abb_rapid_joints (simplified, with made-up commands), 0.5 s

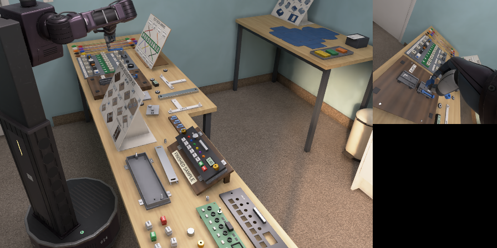R joints 95 12 -115 90 73 -33 35, 512 109 1036, 0 0 -100, 57 82 0, 2, tips 12 28 104, 15 48 105, 6 37 54, -8 33 49, -17 32 45. Torso joints 792. Base. Camera -655 -1331 1707, 66 50 -55, 60 -80 0
MoveAbsJ [94.8,12.1,-114.7,89.6,72.8,-33.4,35.4], v10, fine, tool0;
g_MoveTo 1.7;
Set_thumb [11.8,28.5,103.8];
Set_index [14.8,48.4,104.5];
Set_middle [5.6,37.1,54.1];
Set_ring [-7.8,33.3,48.8];
Set_little [-17.0,32.0,45.3];
Set_torso [791.7];
Set_base [0.0,0.0,0.0];

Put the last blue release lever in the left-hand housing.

MoveAbsJ [94.8,12.4,-114.8,89.6,73.1,-33.2,35.0], v200, fine, tool0;
g_MoveTo 0.0;
Set_thumb [14.6,42.3,98.4];
Set_index [16.2,35.7,99.1];
Set_middle [5.5,37.1,54.4];
Set_ring [-7.9,33.5,48.3];
Set_little [-16.6,32.0,45.6];
Set_base [-34.6,84.2,-0.1];
